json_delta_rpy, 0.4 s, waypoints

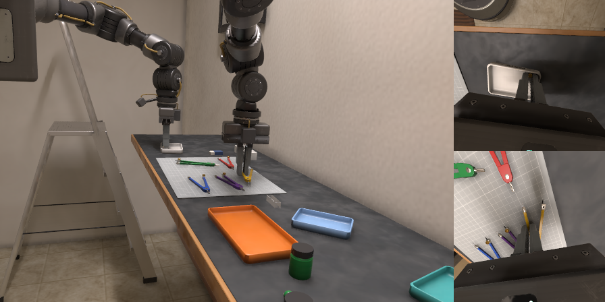R 586 -58 23, 0 0 -100, 93 -37 0, 5. L 527 330 20, 0 0 -100, 36 93 0, 7. Base. Camera 105 -786 257, 50 84 -21, 87 -50 6

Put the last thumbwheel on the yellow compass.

{"right": {"position": {"x": 0.2, "y": 0.1, "z": -8.2}, "rotation": {"roll": -0.1, "pitch": 0.0, "yaw": 0.0}, "grip": 0.00}, "left": {"position": {"x": 0.3, "y": -0.1, "z": -0.2}, "rotation": {"roll": 0.5, "pitch": 0.1, "yaw": -0.1}, "grip": 0.00}}
